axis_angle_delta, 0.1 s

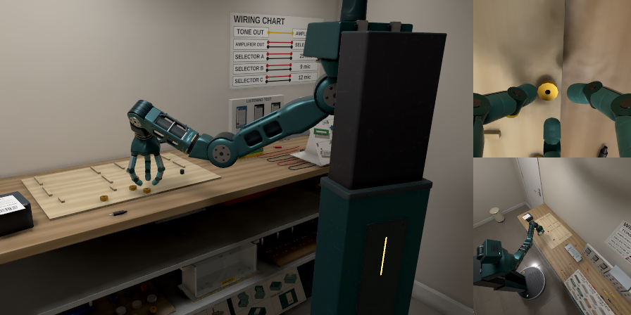R 420 454 56, 0 0 -100, -98 20 0, 36, tips 0 -26 153, 23 13 153, -23 13 153. Base. Camera -800 611 503, 89 -34 -29, -35 -94 2

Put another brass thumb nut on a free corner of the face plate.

position: 0.2 0.1 -0.8; rotation: 1.00 0.06 0.00 0.5; gripper: 3.6; thumb: 0.0 0.1 0.0; index: 0.0 0.0 0.0; middle: 0.1 -0.1 0.0
base: 0.0 0.0 0.0
